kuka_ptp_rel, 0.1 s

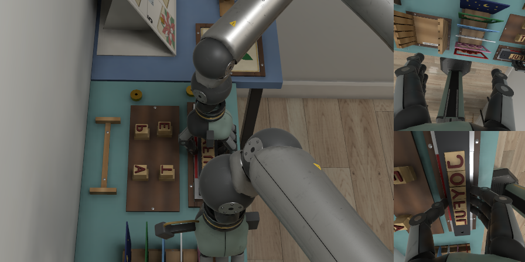R joints 107 62 -123 112 -72 2 -37, 450 -358 30, -4 0 -100, -100 8 4, 40, tips 0 -30 145, 23 28 147, 0 28 147, -23 28 147. L joints 131 4 -114 96 -65 39 -88, 485 -28 251, 0 0 -100, 0 -100 0, 126, tips 0 76 145, 23 -74 147, 0 -74 147, -23 -74 147. Torso joints 709. Base. Camera 597 361 1214, -9 -54 -84, -99 9 5

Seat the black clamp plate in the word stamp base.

R: GRIP(40.5)
